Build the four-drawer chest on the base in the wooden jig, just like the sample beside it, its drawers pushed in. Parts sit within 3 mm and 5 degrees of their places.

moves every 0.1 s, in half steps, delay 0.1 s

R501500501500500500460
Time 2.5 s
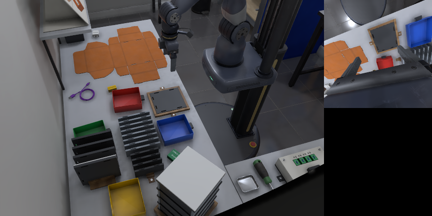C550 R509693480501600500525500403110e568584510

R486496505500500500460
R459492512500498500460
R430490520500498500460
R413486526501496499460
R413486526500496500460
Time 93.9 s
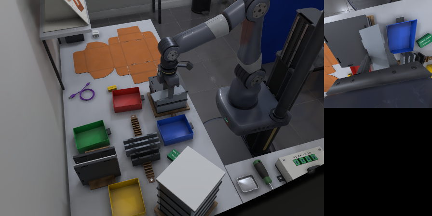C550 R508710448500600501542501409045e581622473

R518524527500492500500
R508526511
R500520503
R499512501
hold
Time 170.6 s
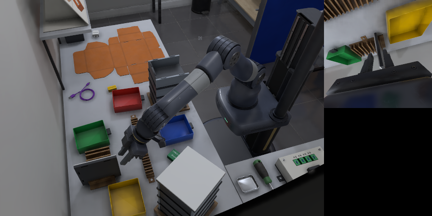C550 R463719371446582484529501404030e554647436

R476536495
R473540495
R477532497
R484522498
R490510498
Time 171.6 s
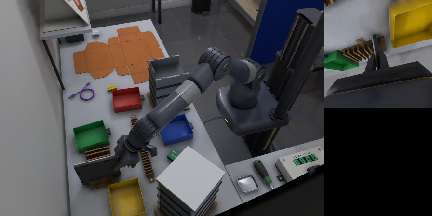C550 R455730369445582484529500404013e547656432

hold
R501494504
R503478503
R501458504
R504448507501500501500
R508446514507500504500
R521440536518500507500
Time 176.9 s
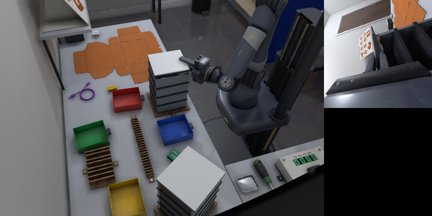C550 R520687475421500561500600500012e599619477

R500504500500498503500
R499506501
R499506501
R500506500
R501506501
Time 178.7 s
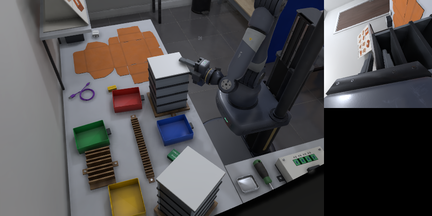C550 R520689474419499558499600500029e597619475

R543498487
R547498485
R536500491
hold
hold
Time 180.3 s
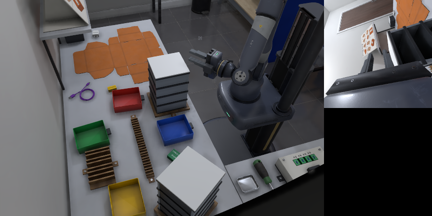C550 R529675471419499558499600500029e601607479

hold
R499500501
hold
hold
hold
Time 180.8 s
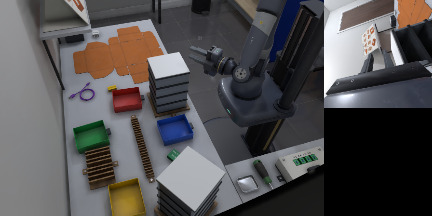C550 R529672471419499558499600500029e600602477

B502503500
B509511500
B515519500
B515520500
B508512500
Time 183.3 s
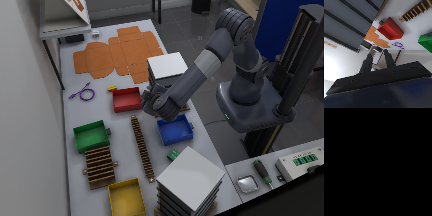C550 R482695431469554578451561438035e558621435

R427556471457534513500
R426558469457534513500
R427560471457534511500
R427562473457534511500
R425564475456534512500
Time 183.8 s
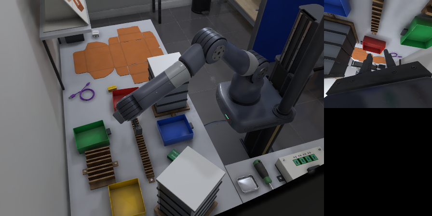C550 R462712422485579559425530441035e540637432

R427562476457534513500
R431560478460532514500
R438556479463528511500
R461542488476518507500
R480530500487510504500
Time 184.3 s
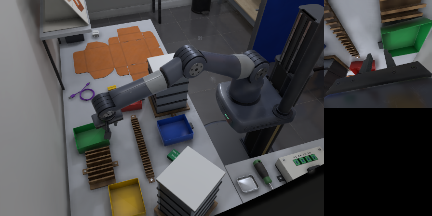C550 R444728416490594531408503460035e525656435

R490520501
R496510501
R500504503499500501500
hold
hold
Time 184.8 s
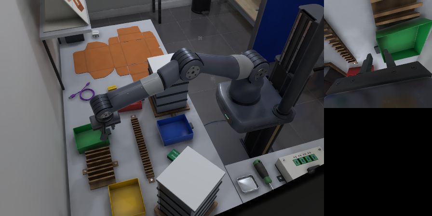C550 R442732416489595528407500463035e522660436

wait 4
R504498501
hold
hold
hold
R498520510
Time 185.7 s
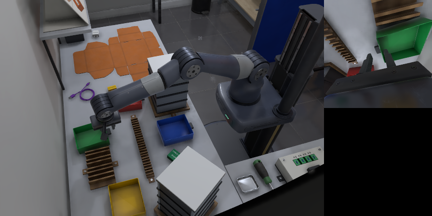C550 R442732416489595528407500463035e523659436

R497542517
R497548520
R497538517
R497524511
R500512506500502500500
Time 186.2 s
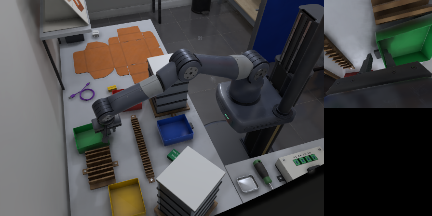C550 R441742419489595528407500463035e521662437

hold
R500500503
R500498503500500500464
hold
hold
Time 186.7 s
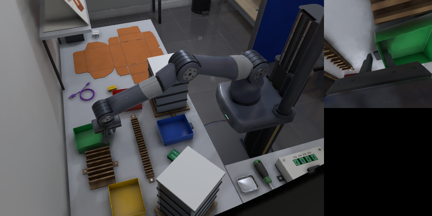C550 R441743420490595528407501464030e520663438

hold
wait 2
R501494501
R503478503
R506456506
R515438513501502499500
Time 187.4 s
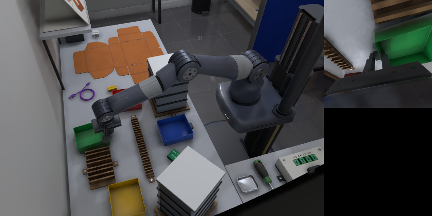C550 R441742420490595528407501464020e521662438

R525424520
R536412523501502499500
R546400522501504499500
R551398518
R552400516
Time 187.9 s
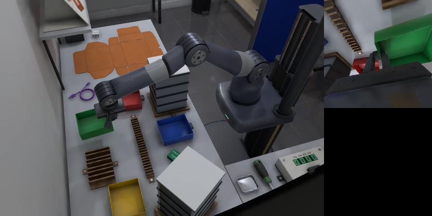C550 R448721424491595530406502466020e528645441

R554402515
R555400514
R556402512
R558402514500498500500
R556404515
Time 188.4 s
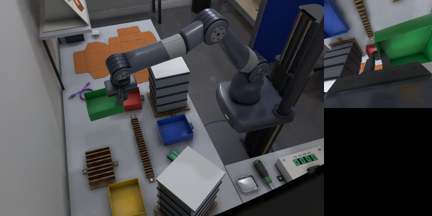C550 R463694428492595530406502466020e543626447

R555406516499498501500
R548420515499498501500
R535440513499498501500
R520464509
hold
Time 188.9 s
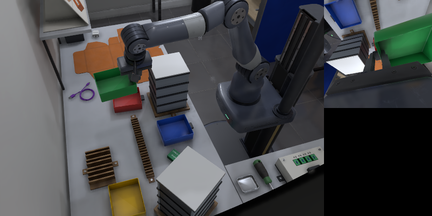C550 R475673431490595529407501464020e557615452

hold
hold
hold
hold
B497498500
B490492500
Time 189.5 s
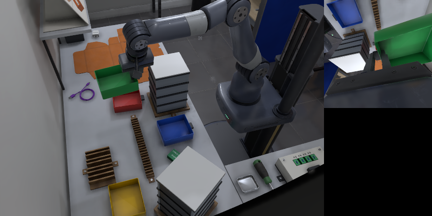C550 R476671432490595529407501464020e558615453

B479483500
B468474500
B459467500
B455463501
B454462501
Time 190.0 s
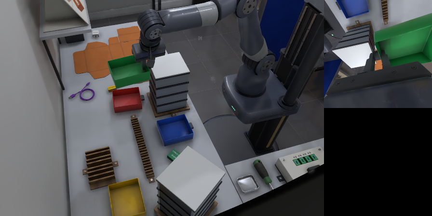C550 R488671448490595528407501464020e568614466

B455463500
B457466500
B463471500
B473478500
B484486500
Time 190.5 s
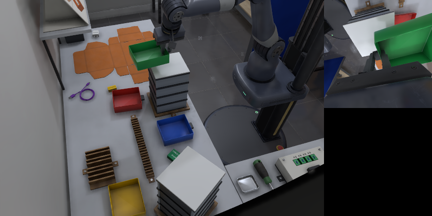C550 R506671471490595528407501464020e586615490

hold
hold
hold
hold
hold
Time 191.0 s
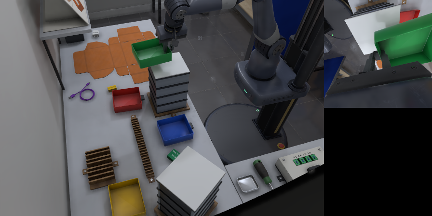C550 R507671473490595529407501464020e589615494

R527498507499500504500
R554498512497502508500
R580496520497504511500
R596500521496504513500
R606508523496504513500
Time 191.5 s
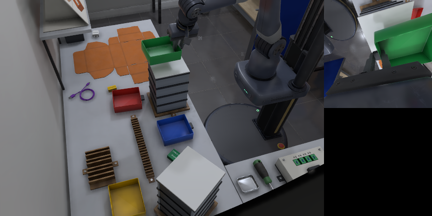C550 R520672476484595527406494465020e600609499

R604514524496504513500
R600522523496504510500
R600532523497504508500
R593544521496504507500
R589552520496504507500
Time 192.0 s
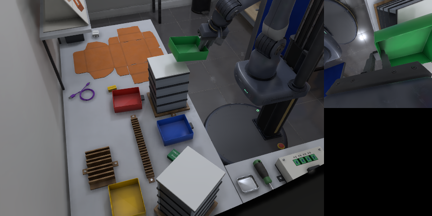C550 R547678482475594525406483469020e627602512

R582564518499506504500
R573576515499506501500
R558588511
R547596508499504499500
R532602505500506497500
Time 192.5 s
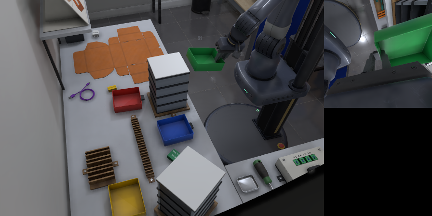C550 R566699486473593524406480473020e638603521

R518604502500504494500
R507608499500504494500
R500606497500504494500
R492600497502502493500
R485592496502502493500
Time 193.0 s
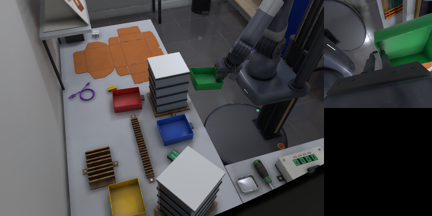C550 R569728486479594527404485477020e621603506

R480568494
R480540494
R485522496500500500500
R490514498
hold
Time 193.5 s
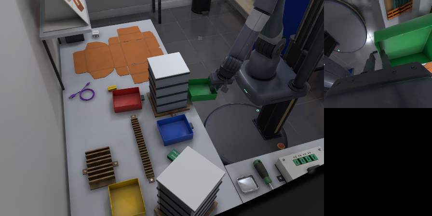C550 R565742484482594528403488478020e603609492

R497500500
hold
R500498500
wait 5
R499500501
hold
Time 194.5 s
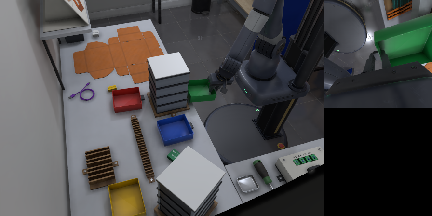C550 R564742484482594528403488478020e602610491

hold
R500498500
hold
R499500501
R494504503
R490508504497500500500
R486506503
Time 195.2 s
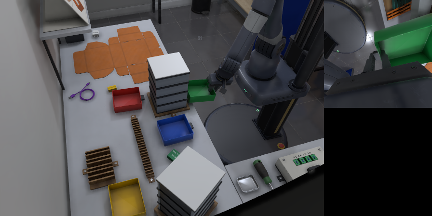C550 R563743484482594527403488478020e601610490

R486502500
R486498497
R489498497
R493502498
R497506500
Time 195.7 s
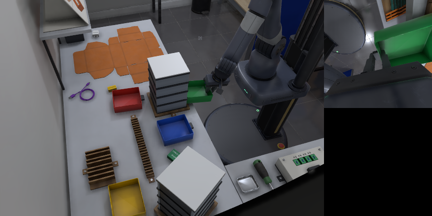C550 R560744484482595527403488478020e598611490

R497500497501500499500
R496492496502498493500
R491482503503492486500
R487476513504488485500
R490482510503492489500
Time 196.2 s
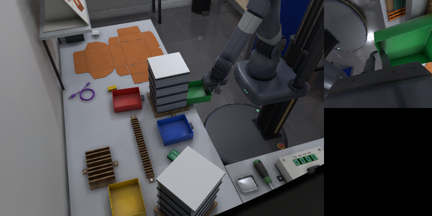C550 R558742483488595528404496474020e597612490

hold
hold
R501498501
hold
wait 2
R482498498
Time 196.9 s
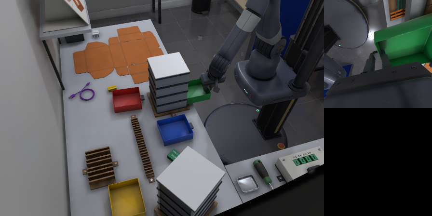C550 R557740484491595529404499472020e597611492

R462496492501498499500
R445498486
R437498483500500500500
R441500485
R455500488499500501516
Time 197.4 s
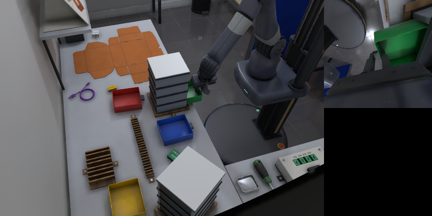C550 R545740481492595529404501471020e591614490

R475500494
hold
hold
R501494501
R501470501
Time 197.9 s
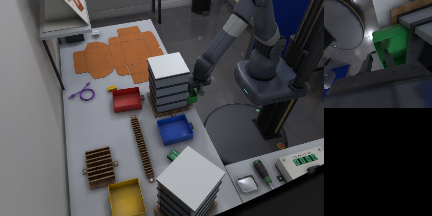C550 R540740480491595529404500471036e588616489

R503448500
R504448501500498503500
R511462503498498507500
R530482510495494518500
R545498518491490531500
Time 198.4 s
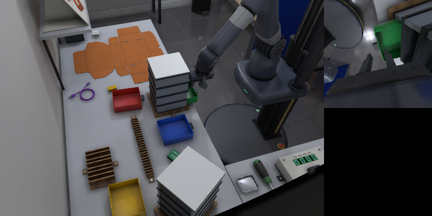C550 R542730480487595528405496470036e596612493

R551512518490488532500
R542522515491490528500
R525542509494494517500
R508558503497496508500
R480544494
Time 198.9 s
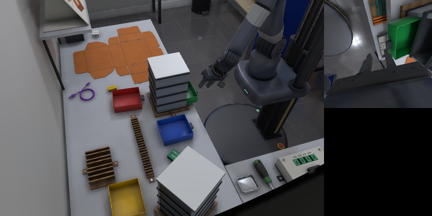C550 R552737483463591519411472463036e605607496

R458520488
R446504485
R444500485
R451498486
R463498491
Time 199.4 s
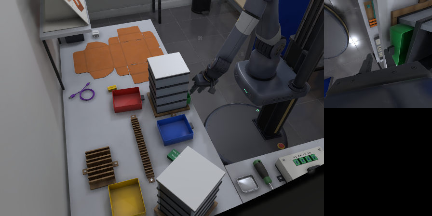C550 R540741480462591519412471463036e595613491

R477498494
R486498497
hold
hold
hold
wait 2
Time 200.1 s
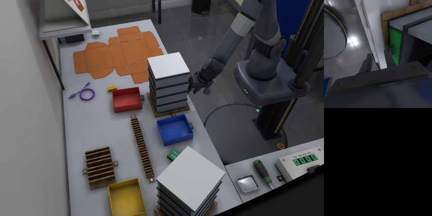C550 R535741478462591519412471463036e592614490

R514480506
R527462516497502500500
R524454533490502496500
R511456551485502490500
R496454565480504486500
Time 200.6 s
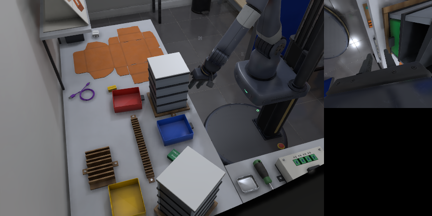C550 R539733483464592515411471465036e599610496

R483450572476504484500
R466450569471504481500
R448454561466504480500
R429464544464502480500
R412472530462502481500
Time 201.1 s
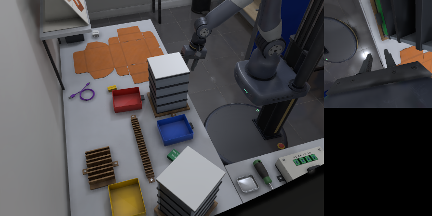C550 R530721500481598490405479476036e604606511

R404484513462500481500
R398494498464500482500
R398504487466500483500
R400510477468500484500
R402516467468500484500
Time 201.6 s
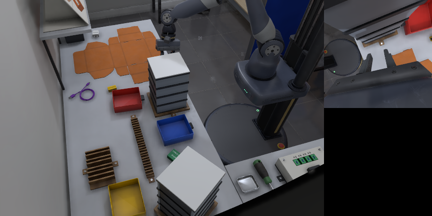C550 R503718500498591458402489482036e579618519

R406520458469498485500
R412526452469498488500
R422528448472498488500
R434528449475498488500
R448526453478498491500
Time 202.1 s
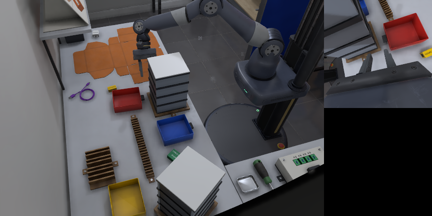C550 R480725489511575435402498481036e553645521

R471524461486500494500
R491522467493500498500
R500514480
R502508490
hold
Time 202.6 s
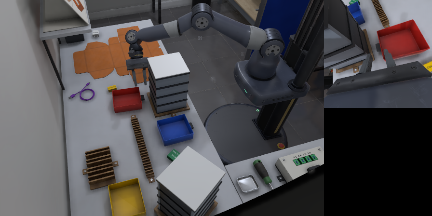C550 R474731480515568429402500480036e545661519

hold
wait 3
R503498500
hold
hold
hold
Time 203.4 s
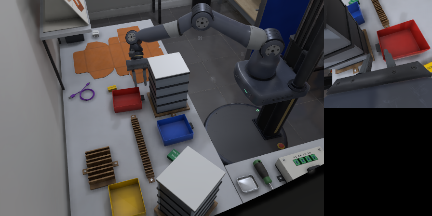C550 R474731480514569429402500481036e545661519

R504512487
R506526472
R508538462
R508538462
R508534468
R507524476
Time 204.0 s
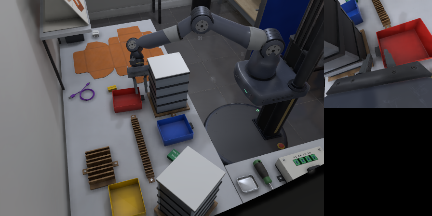C550 R475739473514568429402500480036e544663515

R506516483
R503508492
hold
hold
R503498500501500499464
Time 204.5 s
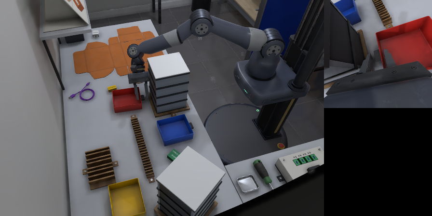C550 R476743469514569429402500480036e543665513

hold
hold
hold
R501496501
R499476504500500503500
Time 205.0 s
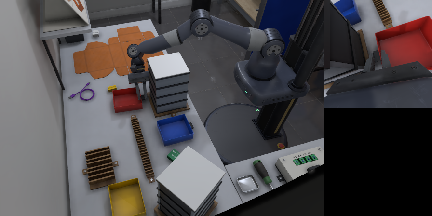C550 R476743469515569429402501480020e543665513

R493452513
R487432532500502506500
R478424552500504508500
R481422563498506510500
R490424568498506510500
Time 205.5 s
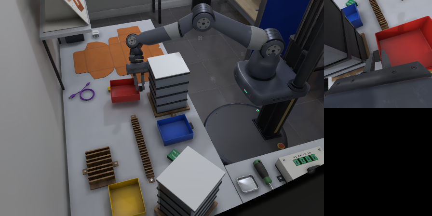C550 R473730475511570429402497482020e546659516

R510428574500506511500
R526438575501504510500
R544448574500504508500
R561460572500504508500
R577470568500504508500
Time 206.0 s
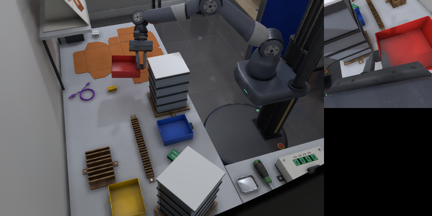C550 R477713494501570428402488487020e555643526

R583482559500502506500
R590490552500500506500
R594498545501500504500
R600504540501500504500
R604510533
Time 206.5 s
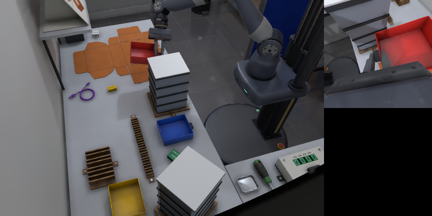C550 R499709510494569428402482490020e572625532

R604514527
R604518521500498500500
R602520513
R603524506500498500500
R603526497500496500500
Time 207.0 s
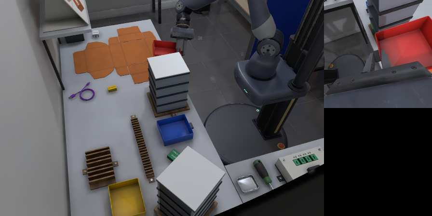C550 R527713517494569428403480490020e587615534

R601528489
R595530477500496497500
R592530466500494497500
R586530450500492497500
R573528435500492494500
